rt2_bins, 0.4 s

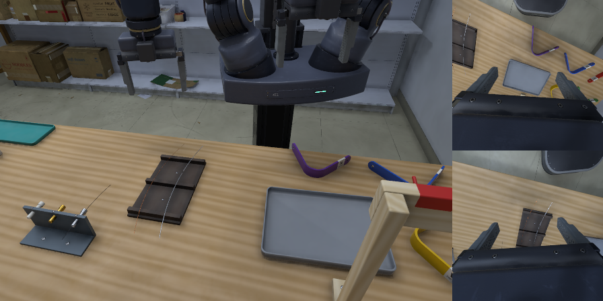R 327 -399 196, 0 0 -100, 0 100 0, 110. L 439 -83 285, 0 0 -100, 0 100 0, 110. Base. Camera 949 -277 483, -78 4 -62, 8 100 -4

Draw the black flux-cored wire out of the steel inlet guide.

0 128 128 128 128 128 128 0 128 128 128 128 128 128 0 141 84 128
